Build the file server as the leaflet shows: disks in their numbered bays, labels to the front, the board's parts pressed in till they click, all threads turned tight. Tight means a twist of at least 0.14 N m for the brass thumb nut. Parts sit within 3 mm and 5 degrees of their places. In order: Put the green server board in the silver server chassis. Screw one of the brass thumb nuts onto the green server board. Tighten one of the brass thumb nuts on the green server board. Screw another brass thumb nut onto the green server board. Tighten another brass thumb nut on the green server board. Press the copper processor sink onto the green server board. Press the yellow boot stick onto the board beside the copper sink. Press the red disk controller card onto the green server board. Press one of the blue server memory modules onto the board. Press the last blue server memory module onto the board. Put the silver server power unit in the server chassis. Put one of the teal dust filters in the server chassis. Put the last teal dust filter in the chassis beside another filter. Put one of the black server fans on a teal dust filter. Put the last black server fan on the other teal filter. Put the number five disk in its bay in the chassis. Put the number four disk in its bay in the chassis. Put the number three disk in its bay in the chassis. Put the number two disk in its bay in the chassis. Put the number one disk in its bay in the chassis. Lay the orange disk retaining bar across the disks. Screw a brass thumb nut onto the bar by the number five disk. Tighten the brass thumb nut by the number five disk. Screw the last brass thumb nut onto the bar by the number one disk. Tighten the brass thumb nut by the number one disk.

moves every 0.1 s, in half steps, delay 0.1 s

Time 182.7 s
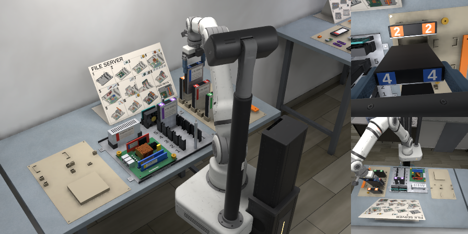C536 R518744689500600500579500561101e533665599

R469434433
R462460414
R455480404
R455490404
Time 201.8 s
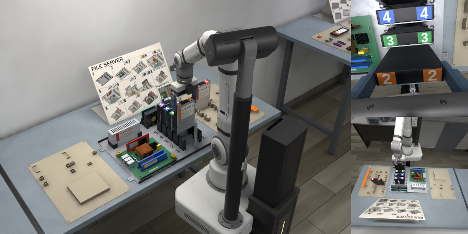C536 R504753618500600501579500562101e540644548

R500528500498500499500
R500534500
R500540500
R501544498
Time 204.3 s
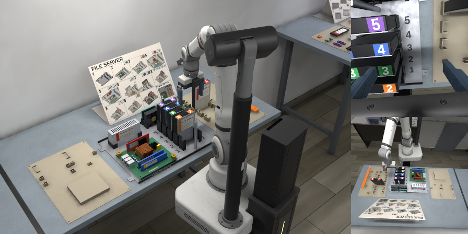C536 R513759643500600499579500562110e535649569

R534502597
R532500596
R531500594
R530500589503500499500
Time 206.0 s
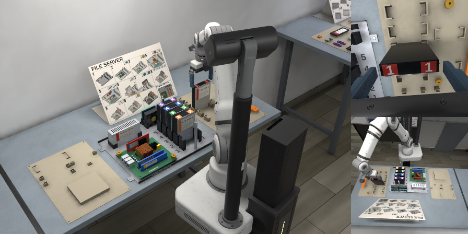C536 R527764683500600500579500562110e537665599

R501522498
R500514500
R500508500502500501460
R500504500502500501460
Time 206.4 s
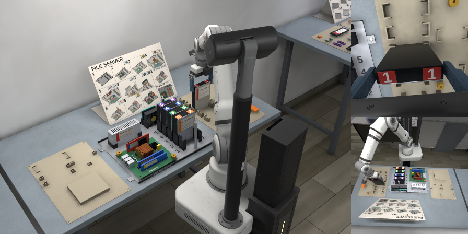C536 R527769683500600500579500562110e537666601

R500502500500500500460
R500500500500500500460
R500500500500500500490
R500500500500500500490
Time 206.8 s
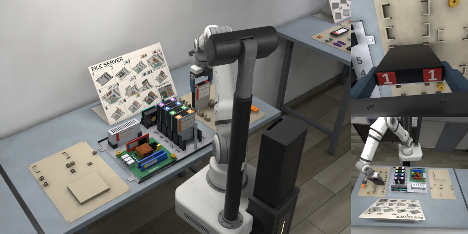C536 R527770683500600501579499562101e537666601

R500500500500500500490
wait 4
R500478500
R501454498
R496428480
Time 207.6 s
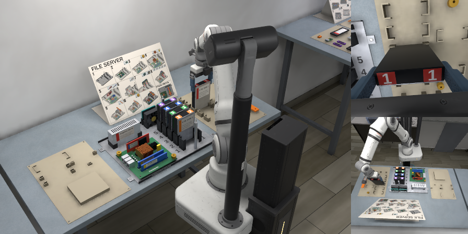C536 R527767683500600501579500562101e537666601

R491414457
R485414434
R485424422
R485430415
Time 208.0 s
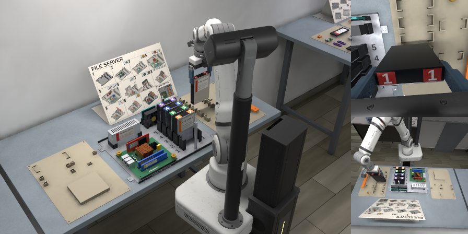C536 R525751673500600501579499562101e537658589

R481430414
R481430416
R483432417
R482442412
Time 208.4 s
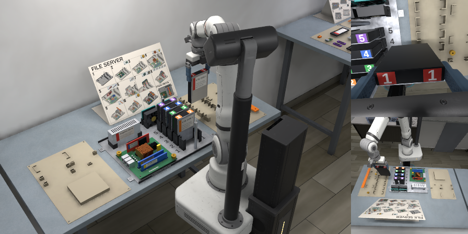C536 R521737655500600501579499562101e538649570

R480454405
R480474399
R479488397
R477496394
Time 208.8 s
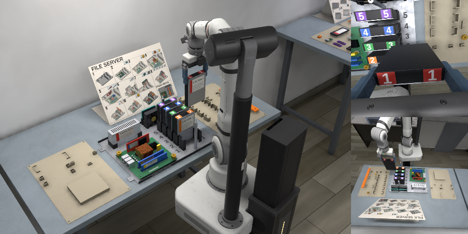C536 R516730634500600501579499561101e541644550

R479500397
R482516406
R485538424
R489566456
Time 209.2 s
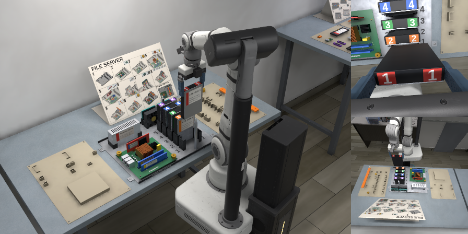C536 R512732613500600502579499562101e547644533

R496584486
R500576500
R502556501
R501534498
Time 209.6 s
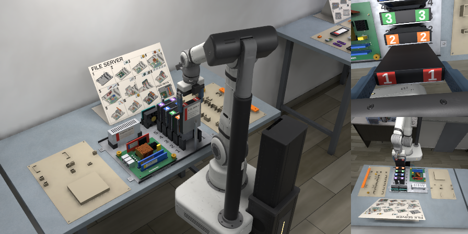C536 R511749610500600501579500562101e546644535

R501516498
R500504500
hold
hold
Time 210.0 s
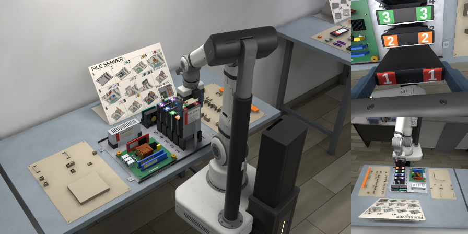C536 R511753610500600501579500562101e544644539

R500506500
R500516500
R501526498
R500534500
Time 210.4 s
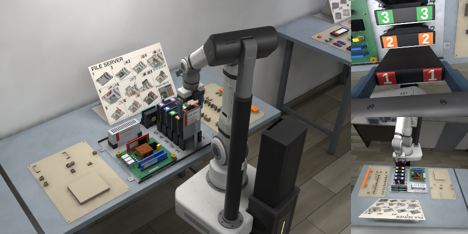C536 R511756610500600501579500562101e544644540

R500542500
R500544500
R501542498
R501534498
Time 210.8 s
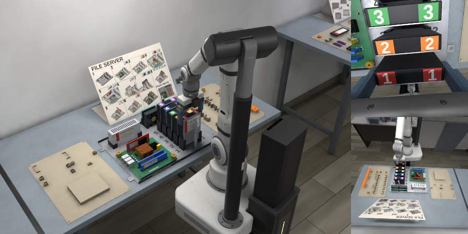C536 R511766610500600501579500562101e541644546

R500518500
hold
R500498500500500500500
hold
hold
